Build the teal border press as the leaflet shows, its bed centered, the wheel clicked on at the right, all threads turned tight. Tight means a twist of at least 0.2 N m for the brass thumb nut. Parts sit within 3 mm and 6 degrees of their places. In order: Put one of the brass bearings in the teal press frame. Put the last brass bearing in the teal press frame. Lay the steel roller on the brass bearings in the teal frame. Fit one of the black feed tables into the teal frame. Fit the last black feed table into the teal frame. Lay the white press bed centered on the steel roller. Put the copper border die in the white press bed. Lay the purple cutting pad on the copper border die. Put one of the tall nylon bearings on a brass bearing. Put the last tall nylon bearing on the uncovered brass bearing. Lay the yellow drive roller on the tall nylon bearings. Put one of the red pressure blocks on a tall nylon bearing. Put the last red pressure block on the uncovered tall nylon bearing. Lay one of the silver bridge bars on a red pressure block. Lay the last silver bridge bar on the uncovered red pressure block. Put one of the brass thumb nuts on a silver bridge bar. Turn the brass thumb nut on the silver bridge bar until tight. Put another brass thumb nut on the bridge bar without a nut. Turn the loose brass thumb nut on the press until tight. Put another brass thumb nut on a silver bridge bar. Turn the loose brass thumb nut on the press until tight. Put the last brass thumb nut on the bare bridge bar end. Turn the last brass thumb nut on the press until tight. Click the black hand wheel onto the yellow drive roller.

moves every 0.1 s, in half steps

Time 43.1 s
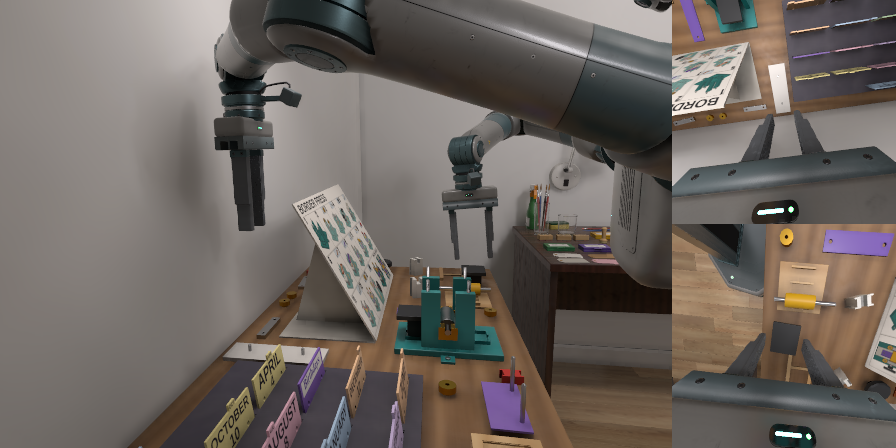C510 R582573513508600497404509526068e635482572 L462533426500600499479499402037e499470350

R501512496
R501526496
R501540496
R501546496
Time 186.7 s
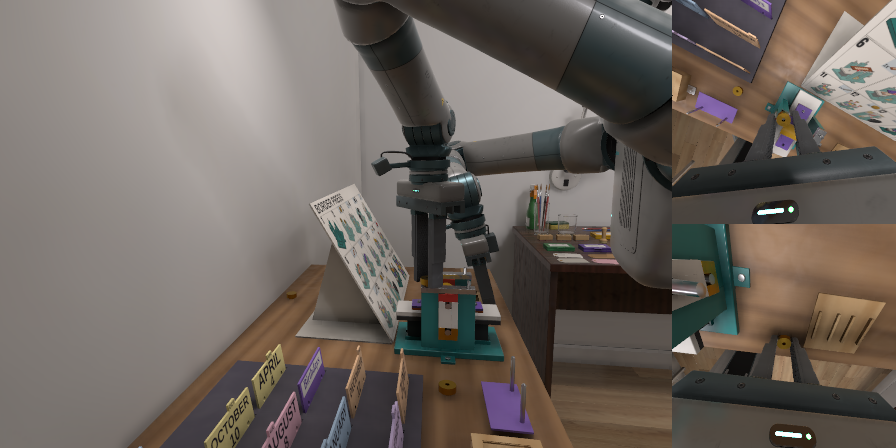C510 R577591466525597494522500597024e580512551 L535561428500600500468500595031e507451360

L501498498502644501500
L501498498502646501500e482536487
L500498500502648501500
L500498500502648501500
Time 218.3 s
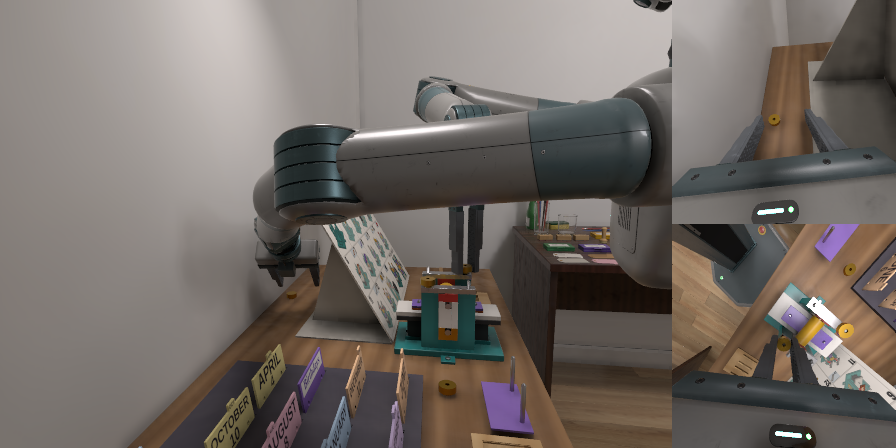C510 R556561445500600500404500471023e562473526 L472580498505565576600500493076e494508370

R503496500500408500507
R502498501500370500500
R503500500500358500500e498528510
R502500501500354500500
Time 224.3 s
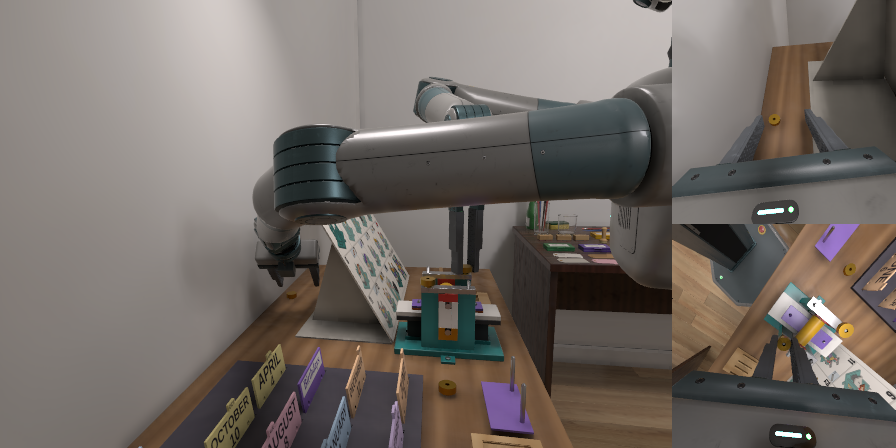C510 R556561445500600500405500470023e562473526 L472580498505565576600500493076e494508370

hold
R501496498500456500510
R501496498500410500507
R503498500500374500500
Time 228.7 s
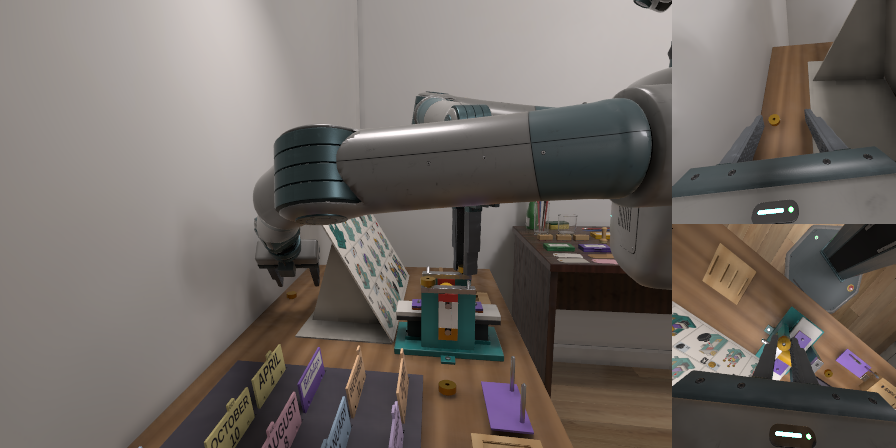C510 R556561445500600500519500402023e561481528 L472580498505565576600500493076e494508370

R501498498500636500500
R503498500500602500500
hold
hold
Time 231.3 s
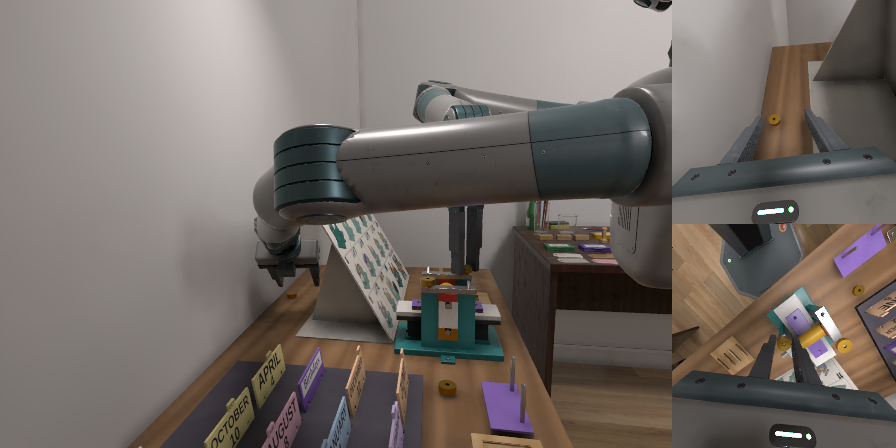C510 R556561445500600500415500447033e562475527 L472580498505565576600500493076e494508370

hold
R503498500
R503486500 L503502502
R500466503502496501500 L503508507500498500500
R497452518502482501500 L502516514
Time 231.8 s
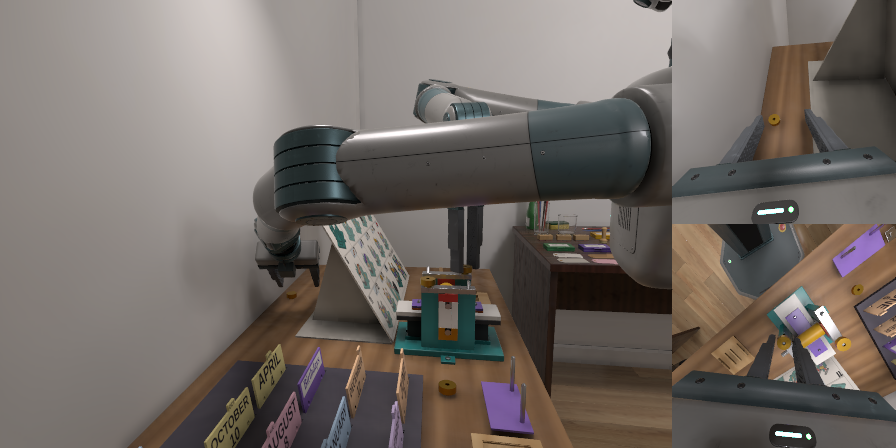C510 R556559445500600500415500447032e563473527 L472581498505565576600500493076e494509371

R490450542500460500500 L503518517
R483462569500436500500 L502520518500496500500
R476476593500416500500 L502520518
R474488606500402500500e572536592 L503522519
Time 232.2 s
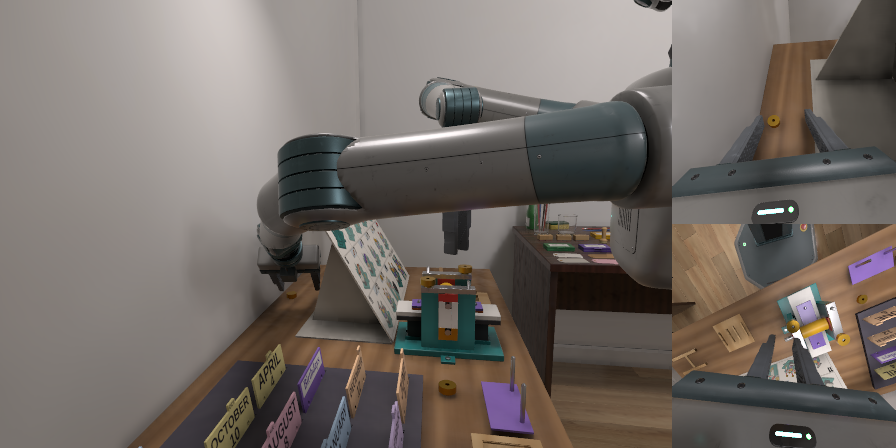C510 R554552454500600500435500424032e570473536 L472584501504565576600500495076e495511374

R477494613500394500500e579540592 L502522518
R483496615500388500500e585542591 L503520517499498502500
R492496616500386500500e586544582 L501518516
R503496617502384501500e593542580 L502514514502496501500
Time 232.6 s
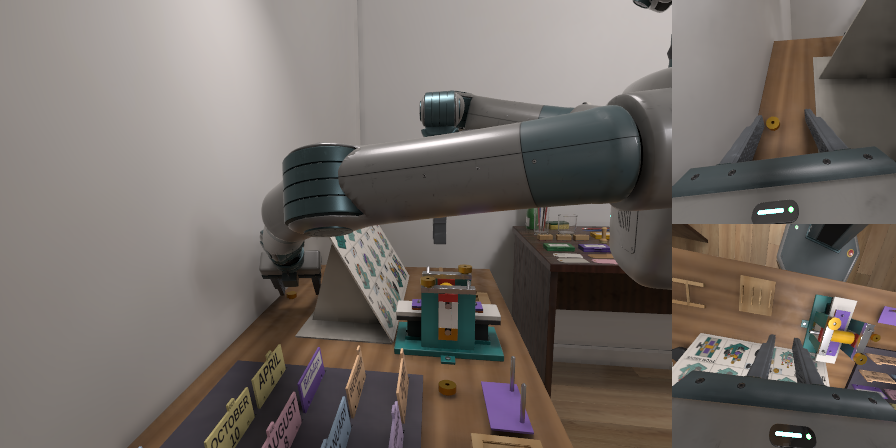C510 R550552473500600499490499401032e583479551 L472588504503565576600500496076e496513378

R516496616502384501500e598538573
R526496616502382501500e608536573 L503504502502498501460
R537496614502382501500e612536566 L503498500500500500460
R546496613500384500500e618536561 L502498497500500500460
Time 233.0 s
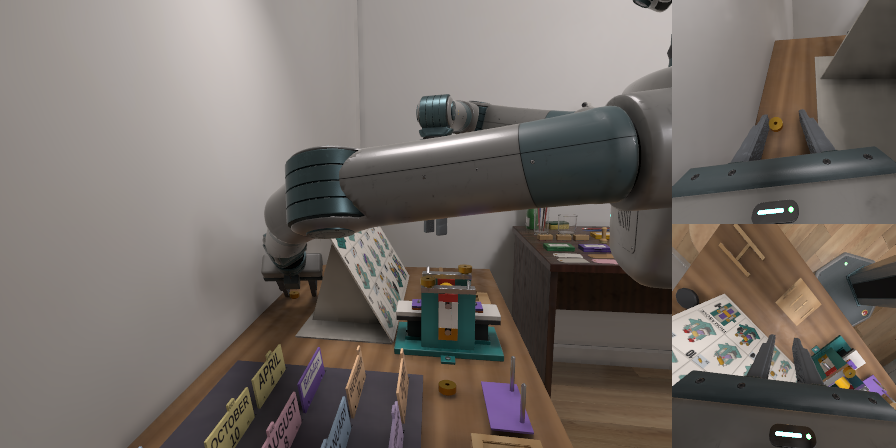C510 R553551492500600499553500415032e601485563 L472590506502565576600500497040e496514379

R550498606500390500500e615530549 L501498498500500500460
R547496594501402498500
R537496572503422500500
R525496552502444501500
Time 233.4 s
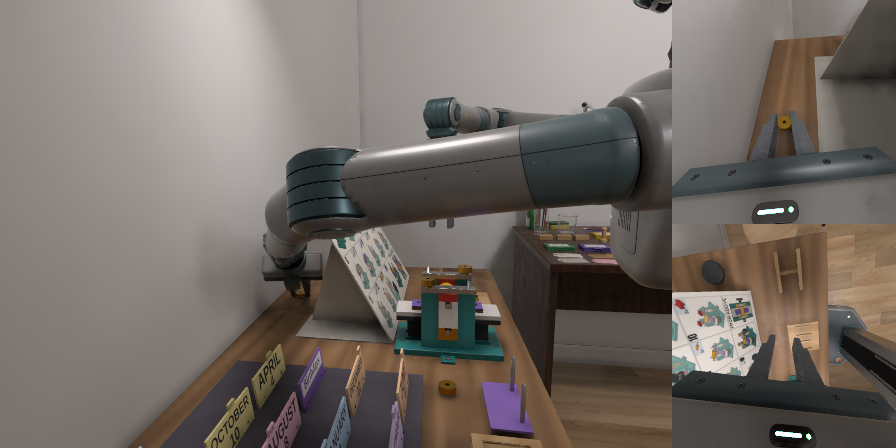C510 R561551508500600499590500457032e619490570 L473590506502565576600500497023e496514379

hold
hold
hold
R501498498
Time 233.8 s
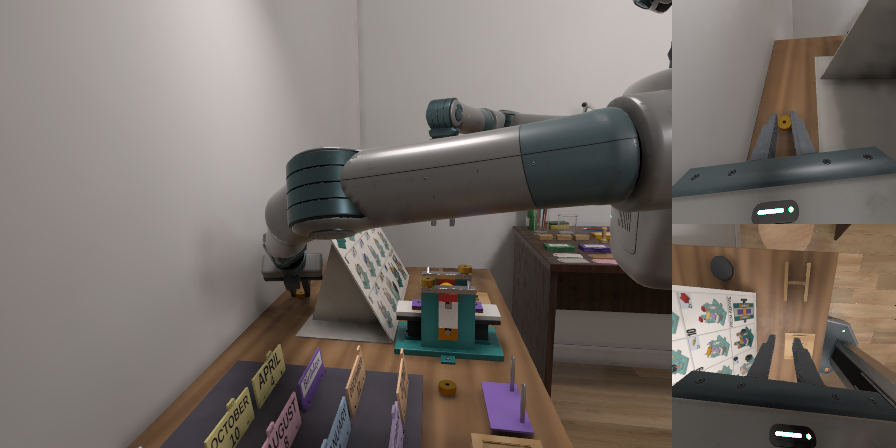C510 R562551512500600499595500469032e623491572 L472590506502565576600500497023e496514379

L502498497
hold
L502488490
L502474480500502500500
L502460470500504500500
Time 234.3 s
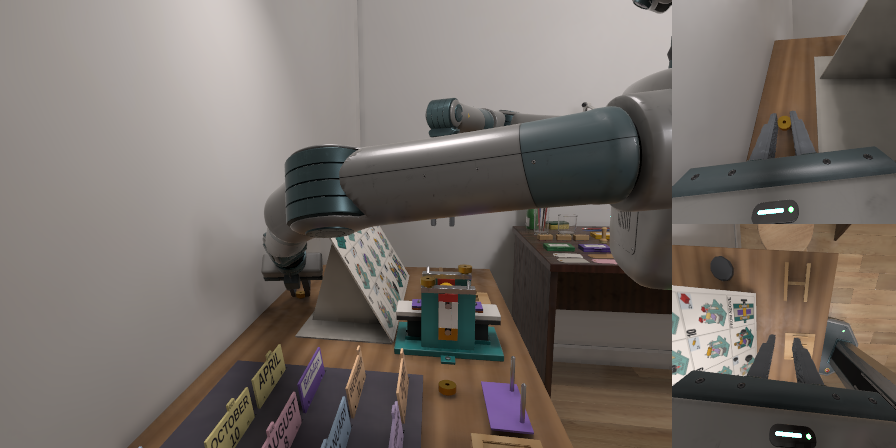C510 R562551512500600499595500469032e623491572 L473589505502565576600500497023e496513378

L502452462500506500500
L504450456500508500500
L503452446500510500500
L507452424500514500500
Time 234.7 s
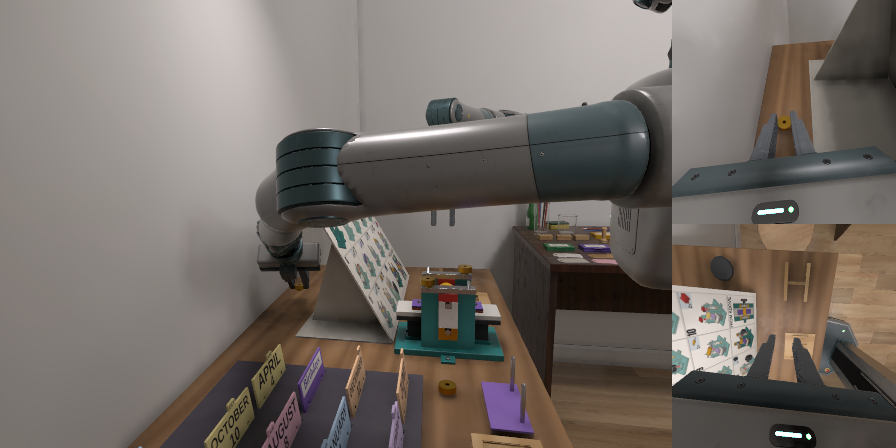C510 R562551512500600499595500469032e623491571 L473581498505565576600500493023e494509370

L507452400500518500500
L509452379500520500500
L510450368501522498500e502496382
L516450362500522500500e507496383
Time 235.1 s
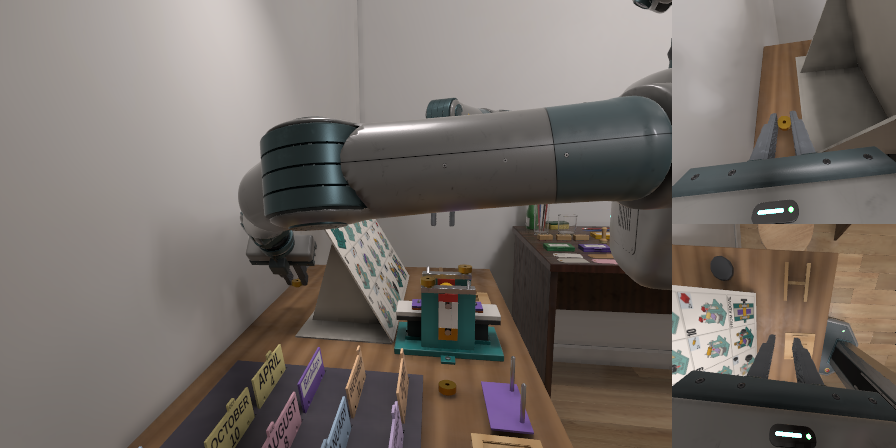C510 R562551512500600499595500469032e623491572 L474574481512565575599501483023e493507353

L521450361500522500500e513496380
L535454363500522500500e518496383
L545456366501522498500e525492381
L557458369501520498500
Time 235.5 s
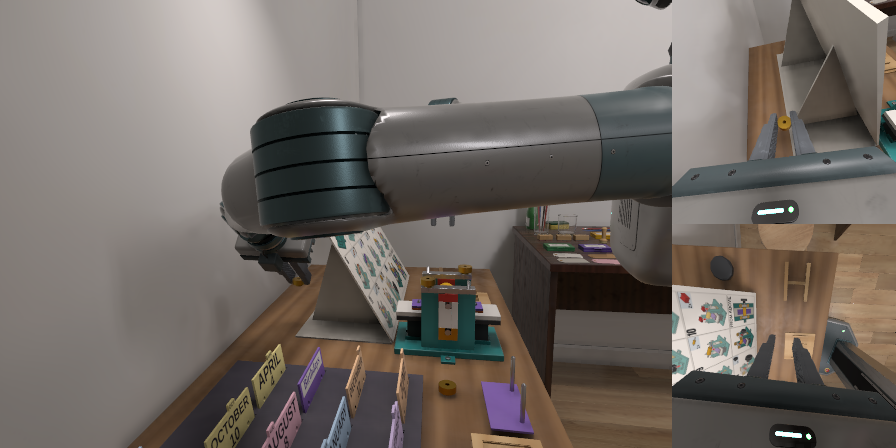C510 R562551512500600499595500469032e623490572 L478566459521565573596501472023e496505332

L569460373498518499500
L577460376498518499500
L582462379498518499500
L587464400501516498500
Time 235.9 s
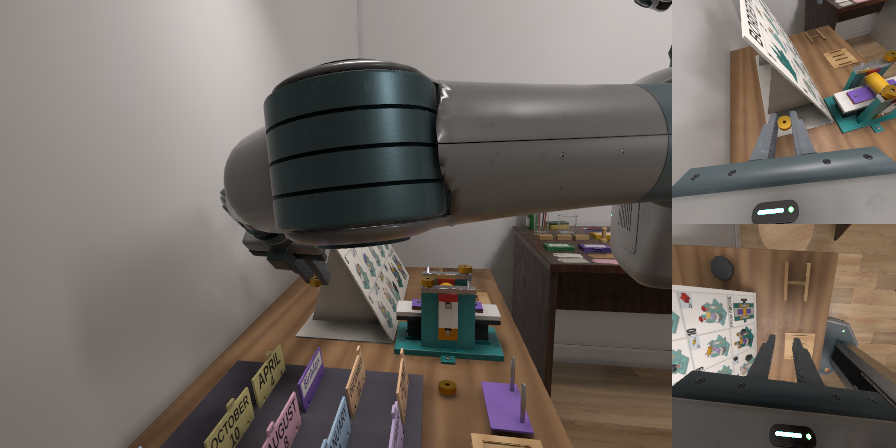C510 R562551512500600499595500469032e623491572 L488561441527565571593501464023e503502313

Re496504499 L598466427501514498500e536484428
L611470470
L624472508498508499500
L629476542498508499500
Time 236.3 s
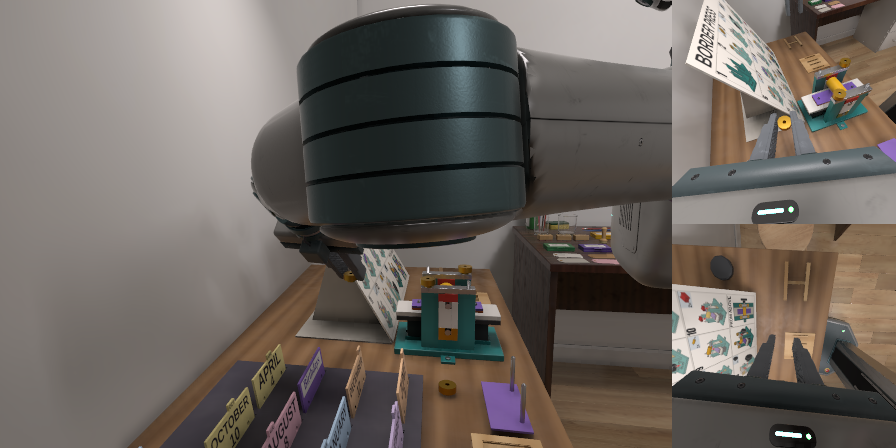C510 R562551512500600500595500469032e623491572 L503556430532565569591501458023e508499303

L628480561
L626484571500506500500
L626486574e465460581
L617488567501504498500e468452587
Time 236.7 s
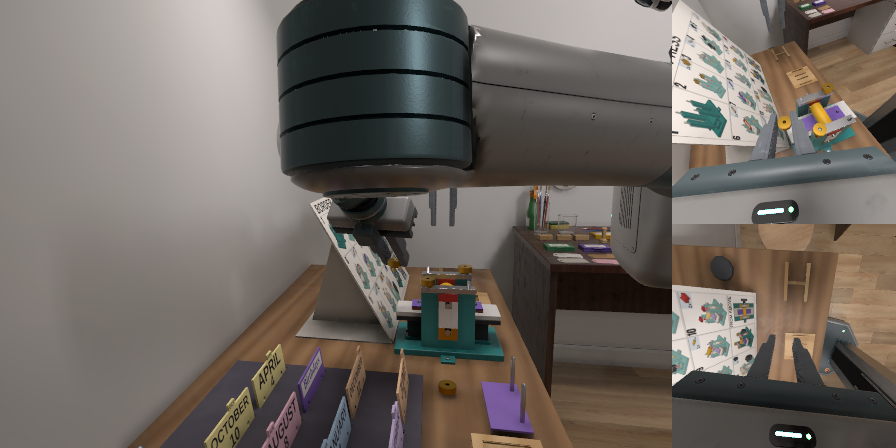C510 R562551512500600500595500469032e623491572 L526553442534566567589500455023e504494312

L602490559
L575502543501502498500
L548516526
L526520511
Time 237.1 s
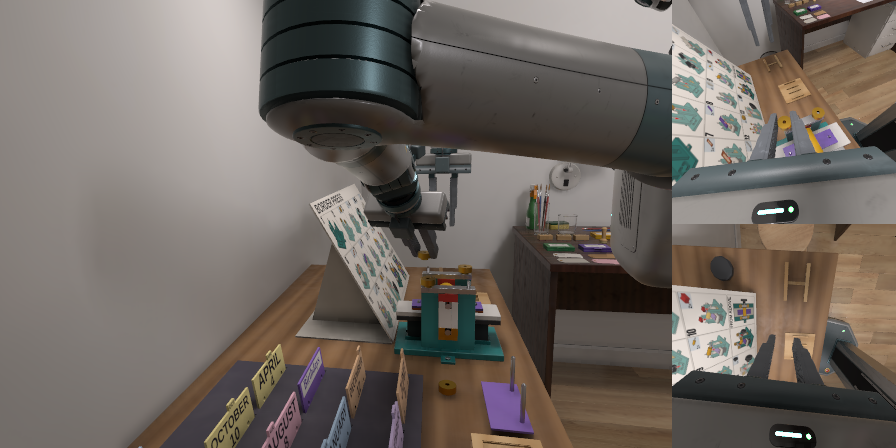C510 R562551512500600499595500469032e623491572 L539552450535565567589500454023e500487324

hold
hold
hold
hold
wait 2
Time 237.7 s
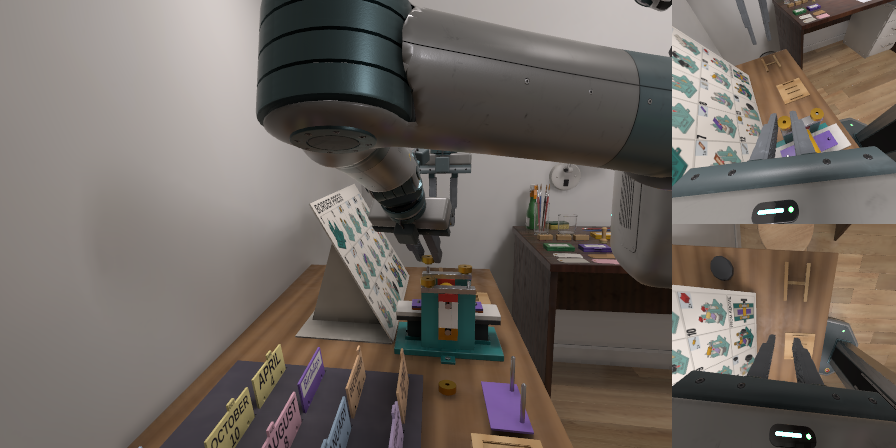C510 R562551512500600499595500469032e623491572 L541555451535565567589500454023e499488325

hold
L500498497
hold
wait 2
L501506498
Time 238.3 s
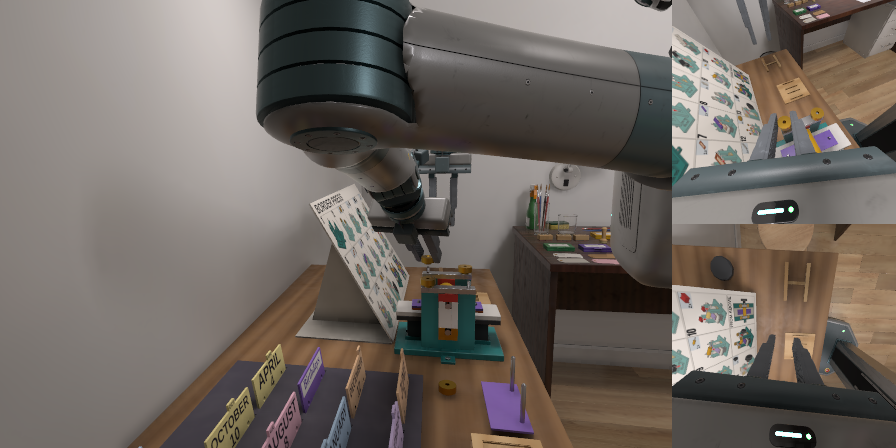C510 R562551512500600499595500469032e623491572 L541555450535565567589500454023e499488325

L503512500
L504518498
L504518498
hold
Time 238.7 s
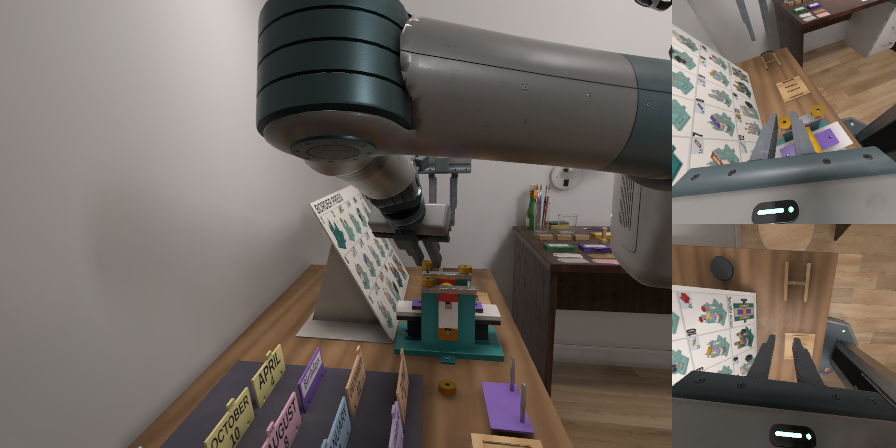C510 R562551512500600499595500469032e623491572 L541557450535565567589500454023e499489325

L501506498
L501502498
hold
hold
L501500498499500502500
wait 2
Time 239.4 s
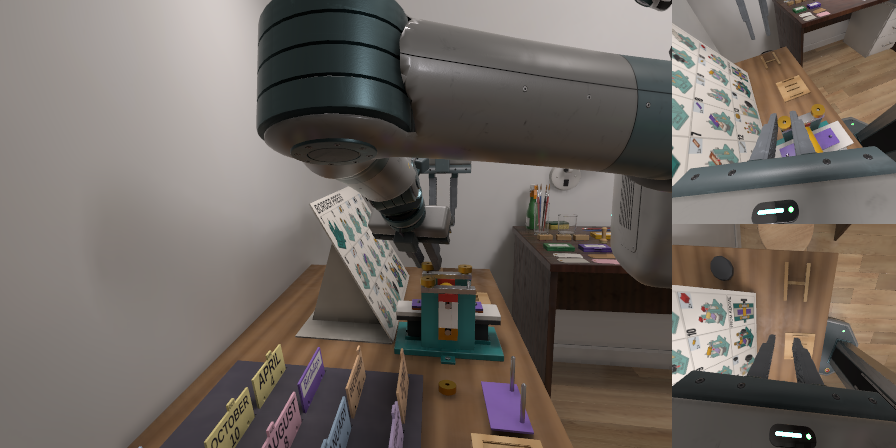C510 R562551512500600499595500469032e623491572 L541558450535565567589500454023e499490326

hold
L501500498499500502511
hold
hold
hold
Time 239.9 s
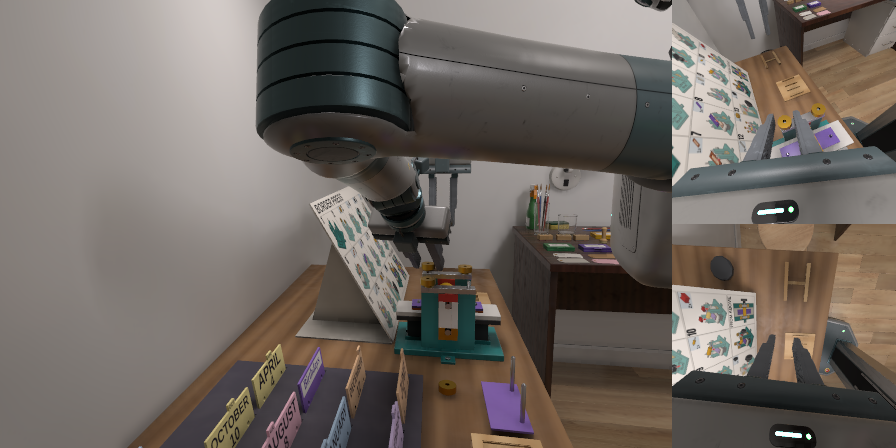C510 R562551512500600499595500469032e623491572 L541558450535566567589500454034e499489326

L504498498496500502500
L502500497491500506500
L502502497479500512500
L501502498467500519500e497418574
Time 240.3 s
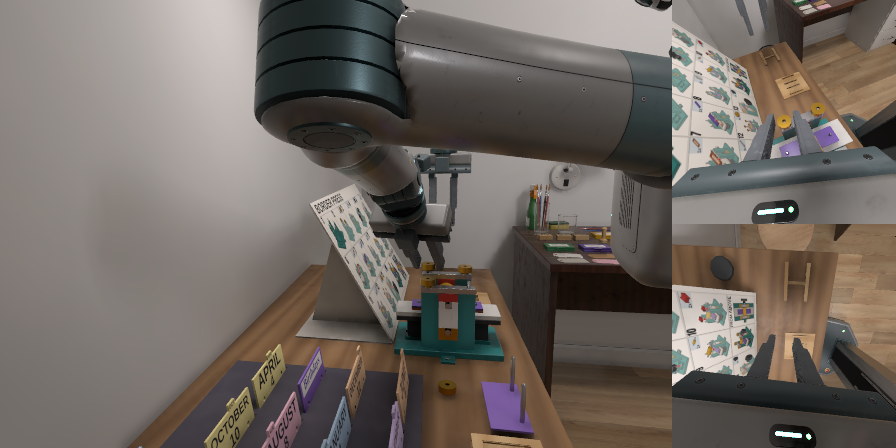C510 R562551512500600500595500469032e623491572 L541558450533569564589500453034e499486328

L501502496458498522500
L499504494451496524500
L497504493448488525500e521382630
L497504493446478525500
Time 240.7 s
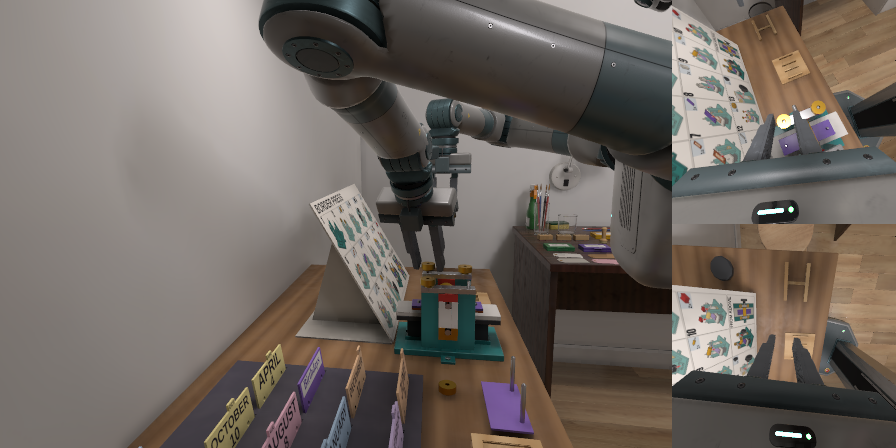C510 R562551512500600500595500469032e623491572 L540559450523587544589499455034e499469345

L496504495447466524500
L497504493447458519500
L497504493450448516500
L499502492452442510500
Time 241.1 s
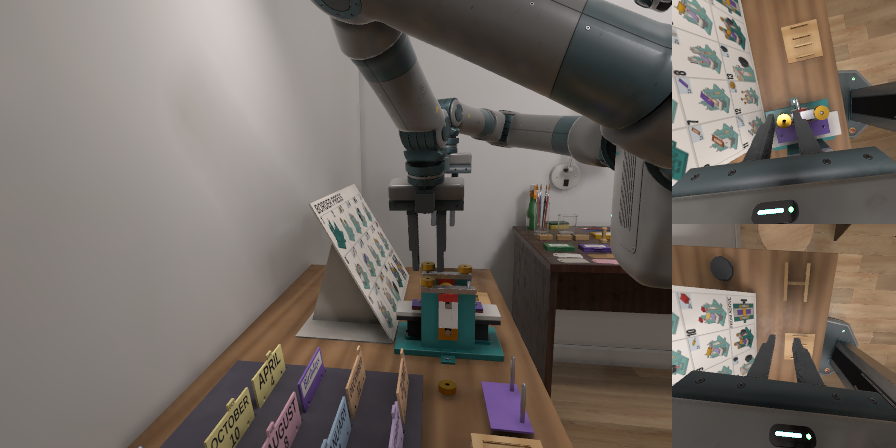C510 R562551512500600499595500469032e623491572 L540560449507597522596499472034e506452368

L500502493459428506500e546456605
L502500494471412499500
L502500494484400499500e538462551
L503498495494392498500
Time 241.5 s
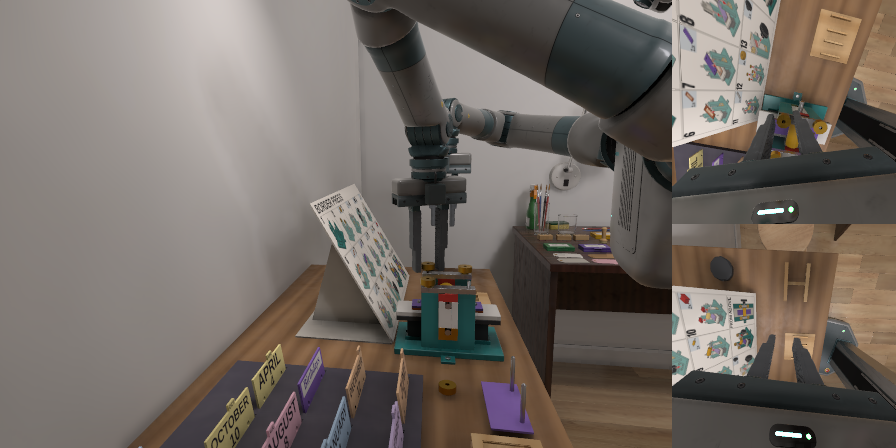C510 R562551512500600499595500469032e623491571 L540561448500600502599500514034e513445382

L502498497498388499500
L502498497500386500500
L501500498500386500500
L501500498500386500500e544460528
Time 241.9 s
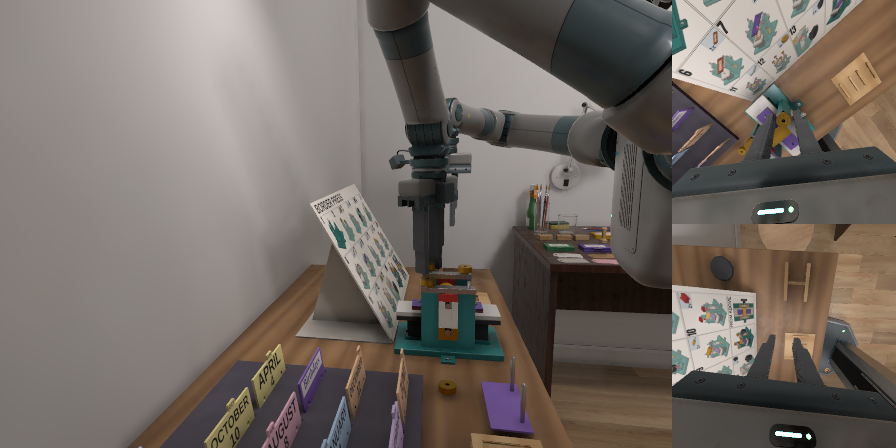C510 R562551512500600499595500469032e623491571 L540561448500600500566500575034e519439386

L501498498500386500500
L501498498500386500500
L500498497500386500500
L500498497500386500500
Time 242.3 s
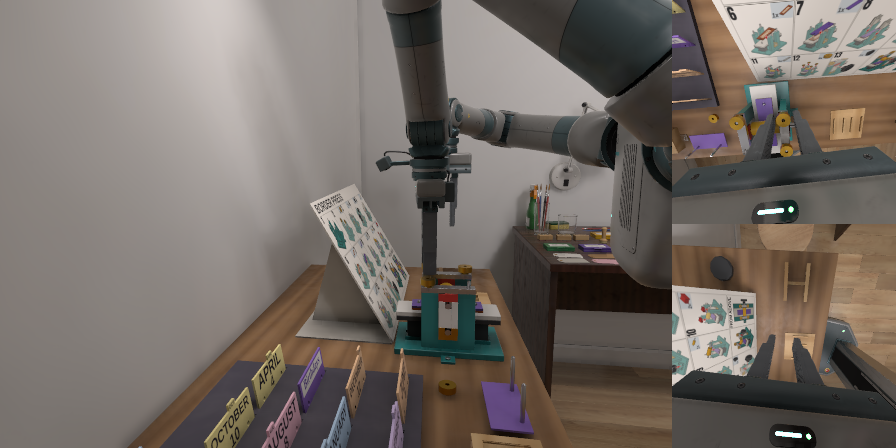C510 R562551512500600499595500469032e623491571 L540561448500600500515500599034e527432391

L500498497500390500500
L501498498500394500500
L501498498500410500500
L501498498500428500500
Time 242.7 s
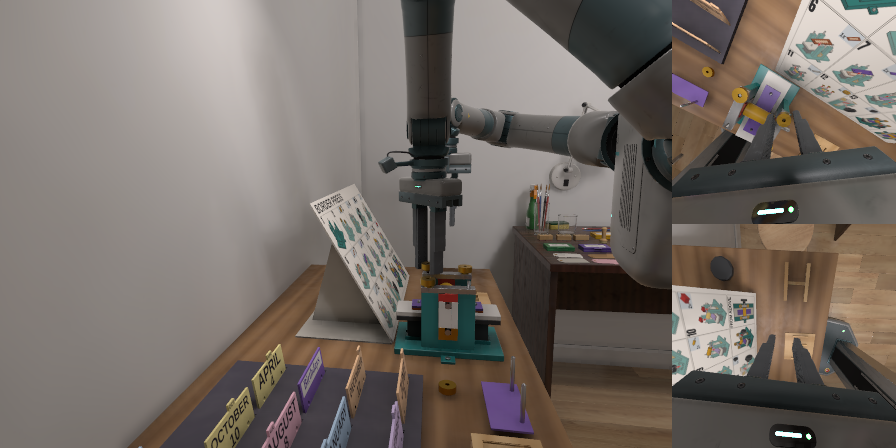C510 R562551512500600499595500469032e623491571 L540561448500600500449500586034e536426396

L501500496500452500466
hold
hold
hold
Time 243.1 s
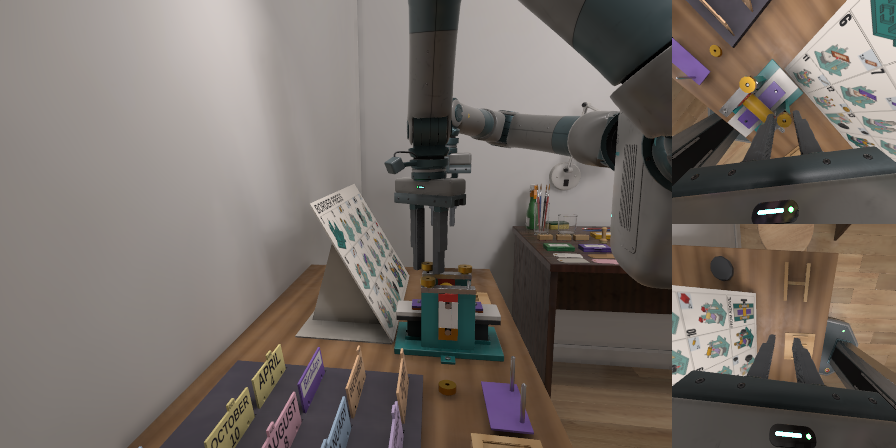C510 R562551512500600499595500469032e622491571 L540561448500600500433500574034e540424398

L501498498
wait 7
L503498495
hold
hold
L503498495500546500500
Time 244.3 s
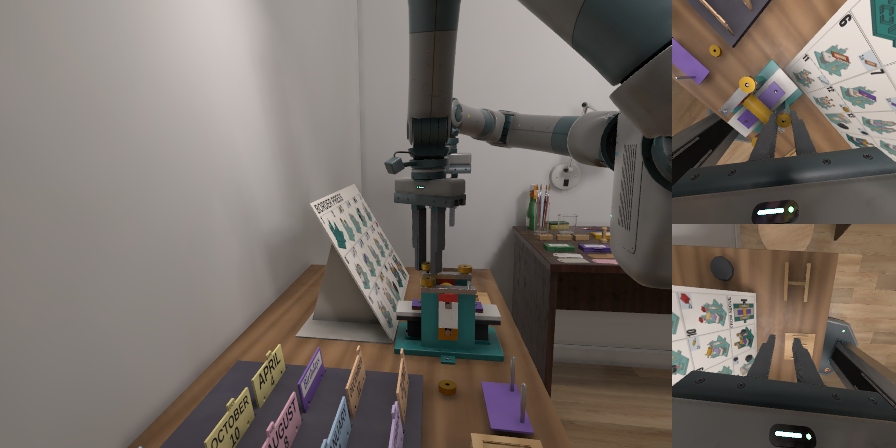C510 R562551512500600499595500469032e623491571 L540561448500600500433500574025e540424398

L503498495500592500500
L503498495500628500500
L502496497500642500500
L502496497500646500500
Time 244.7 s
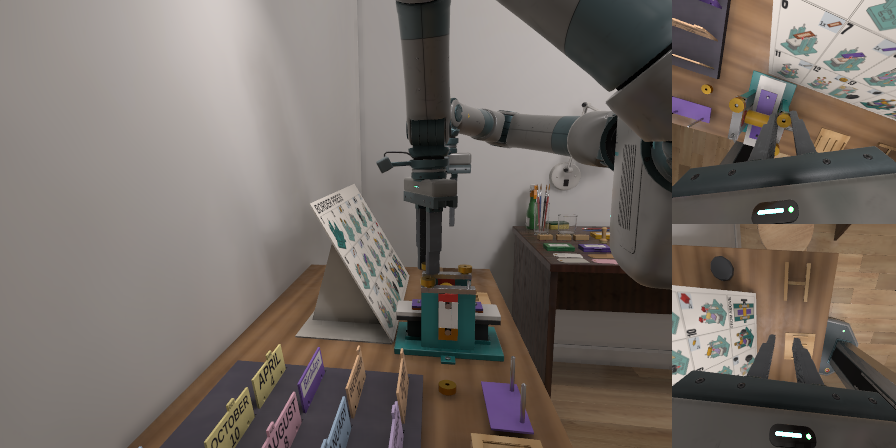C510 R562551512500600499595500469032e623491571 L540561448500600500484500599025e531429393

L502496497500646500500
L502496497500648500500
L502496497500648500500
L502496497500648500500e441560469
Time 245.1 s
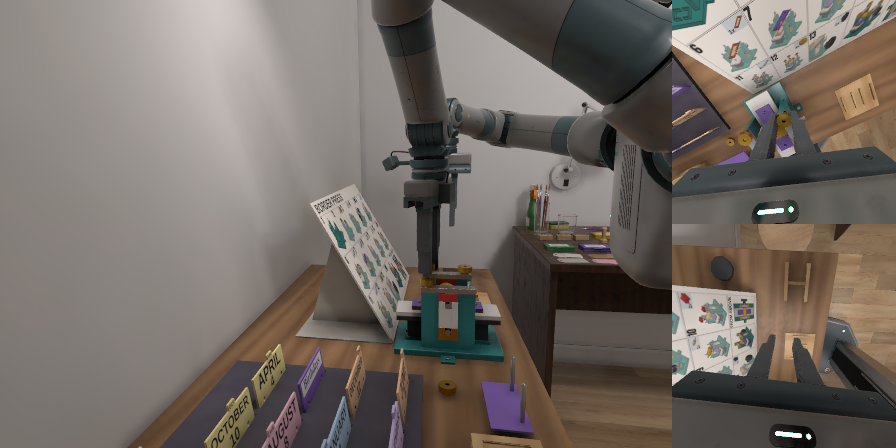C510 R562551512500600499595500469032e623491572 L540561448500600500562501579025e520438386

L502496497500648500500
L504496498500648500500
L504496498501648498500e457556477
R502498497 L504496498501648498500
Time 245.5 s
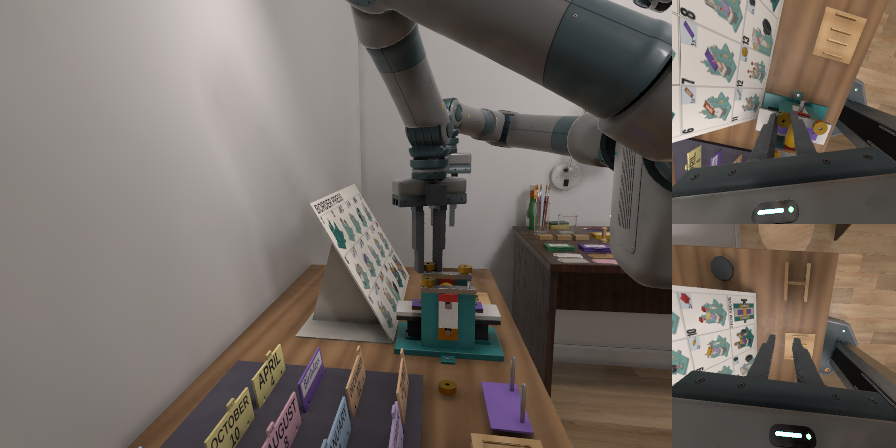C510 R562551512500600499595500469032e623491572 L540561448499600500598501518025e512447382

L504496498500646500500
L504496498500646500500e467552484
L504496498500648500500
L504496498501648498500e475544487
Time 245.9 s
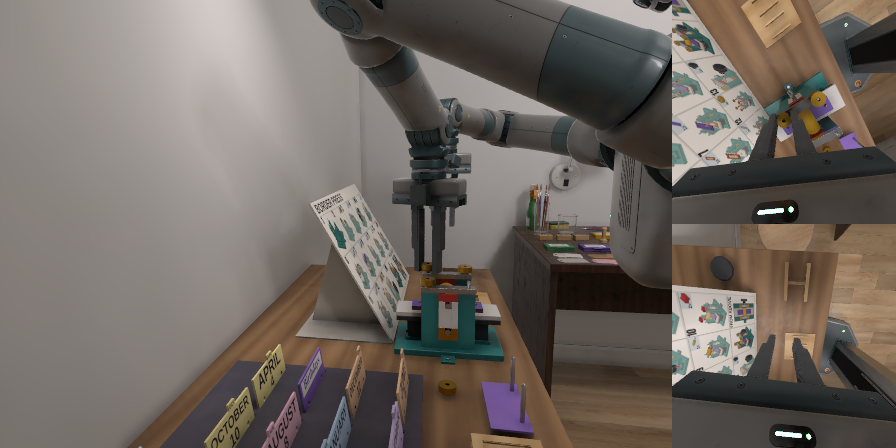C510 R562551512500600499595500469032e623491572 L540561448500600500573500432025e507455380

L504496498500648500500
L504496498500648500500
L504496498500648500500e480542491
L504496498500648500500
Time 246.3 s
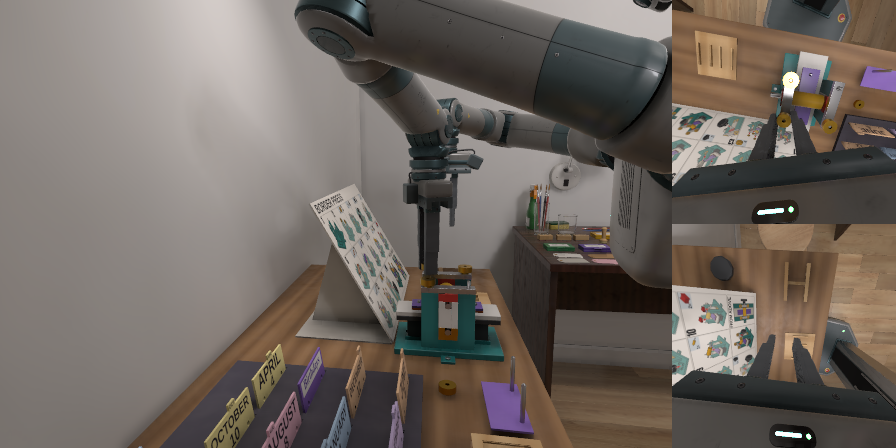C510 R562551512500600499595500469032e623491572 L539561448500600500499500400025e504462378

L504496498500648500500e482536490
L505496496500648500500
L503496495500648500500
L503494495500648500500e488536496
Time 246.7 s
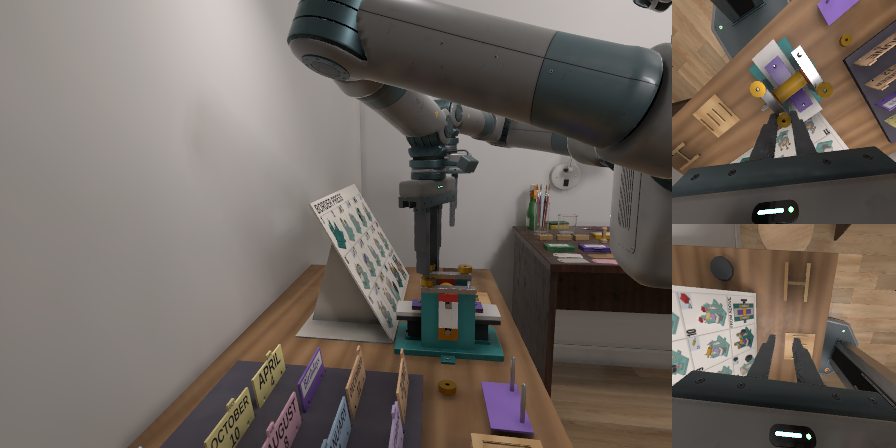C510 R562551512500600499595500469032e623491572 L540561448500600500426500433025e501468377

L503494495500640500500
L503494495500602500500
hold
hold
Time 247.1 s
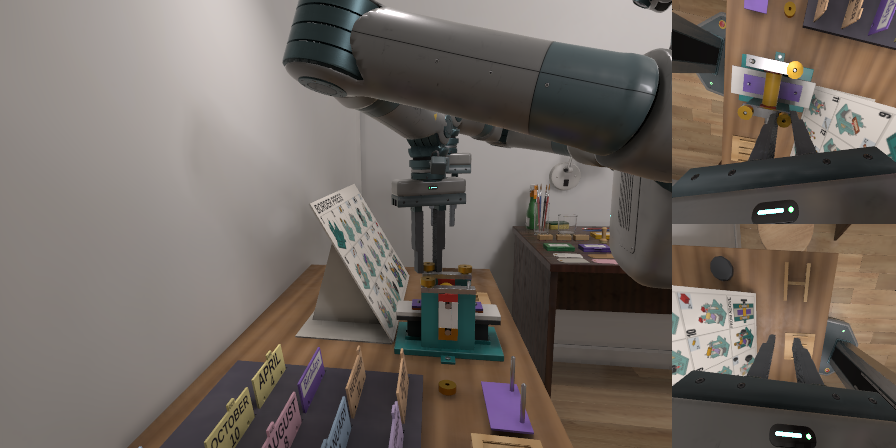C510 R562551512500600499595500469032e623491572 L540561448500600500401500489025e500472376

hold
hold
hold
L503494495500454500510e504486501
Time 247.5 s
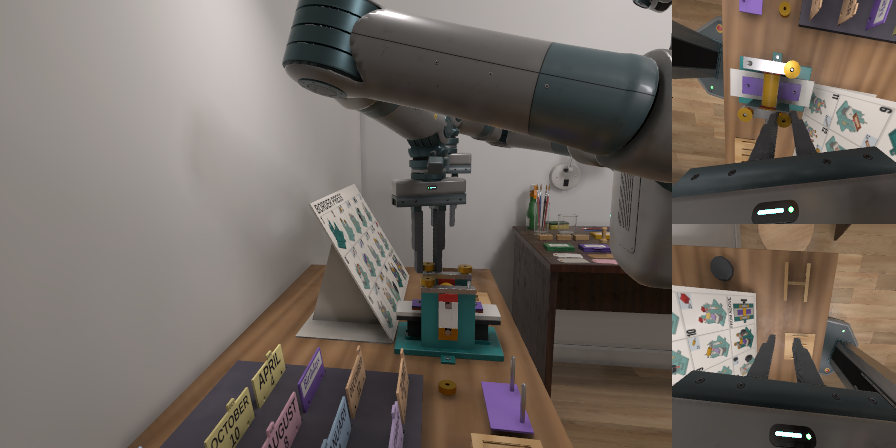C510 R562551512500600499595500469032e623491572 L540561448500600500400500492025e499472376

L503494495500408500506
L502496497500372500500e510468502
L501500498500358500500
L500500500500354500500e513468506
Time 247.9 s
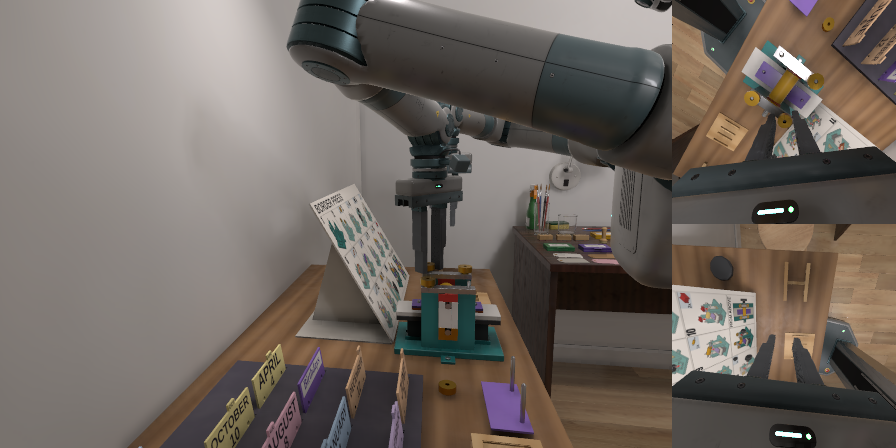C510 R562551512500600499595500469032e623491572 L540561448500600500422500438031e501468377

L501498498500352500500
L500498497501352498500e515466506
L502498497501352498500
L501498496501352498500
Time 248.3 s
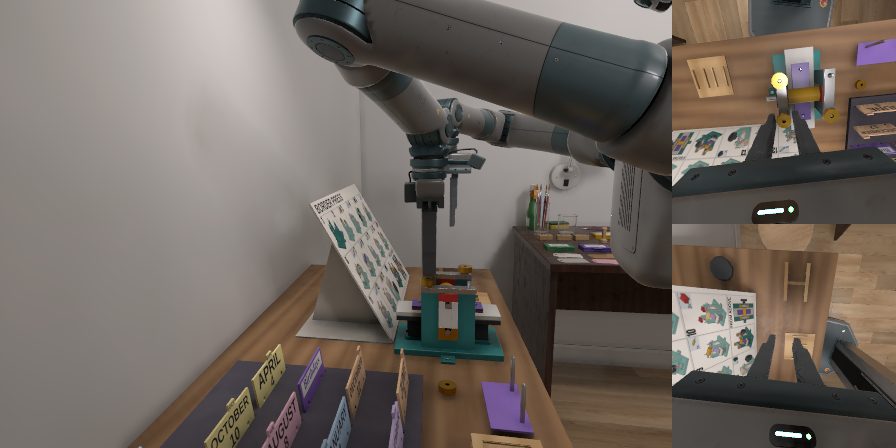C510 R562551512500600499595500469032e623491572 L540561448500600500494500400031e504462378

L502498497500354500500e517464507
L501498498500352500500
L501498498500352500500e524458512
L501498498500352500500
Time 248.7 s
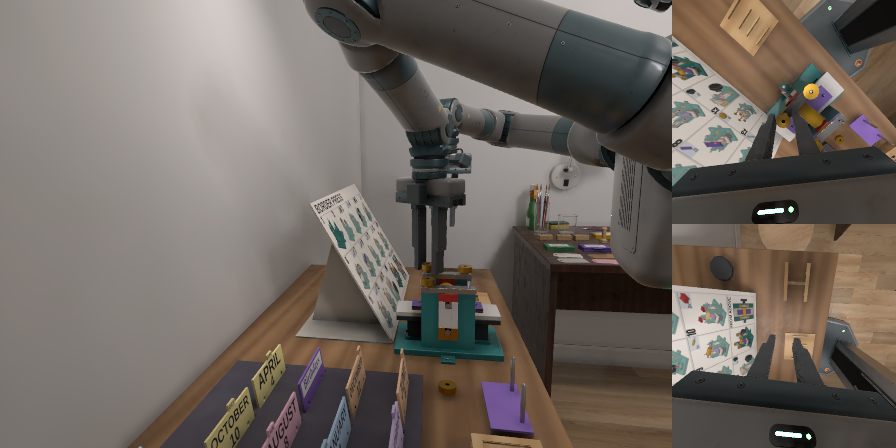C510 R562551512500600499595500469032e623491572 L540561448500600500569500428031e507456379

L502498497501352498500e527456514
L501498498501354498500
L500498497500354500500
L501498496500352500500e537454521
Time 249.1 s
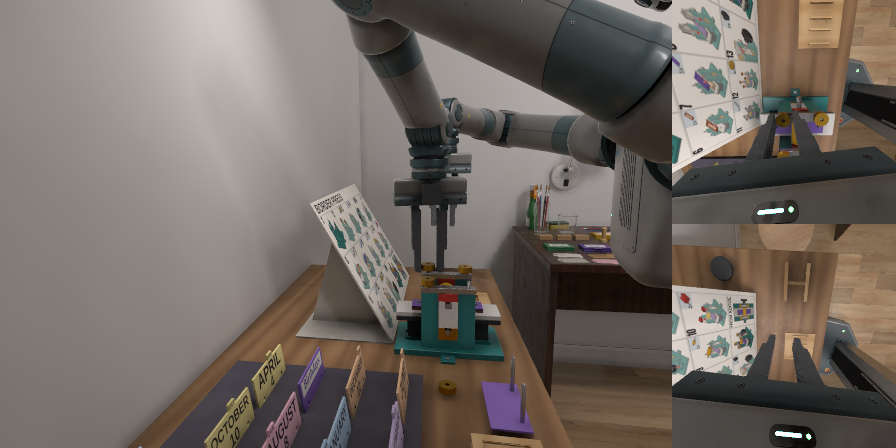C510 R562551512500600499595500469032e623491572 L540561448500600500600500503031e511448382

L501498498500352500500
L501498498500352500500
L502498497500352500500e548448529
L500498497500352500500
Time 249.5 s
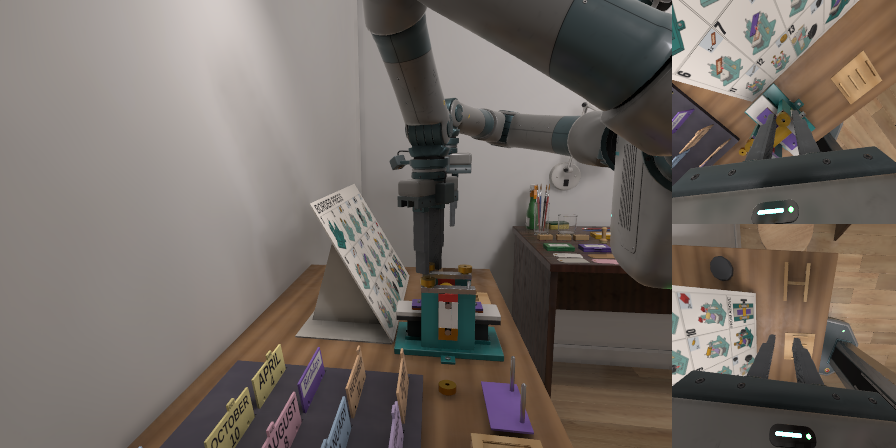C510 R562551512500600499595500469032e623491572 L540561448500600500565500576031e518440385

L502498497500354500500
L501498498500354500500
L501498498500354500500e569448544
L500498497500352500500
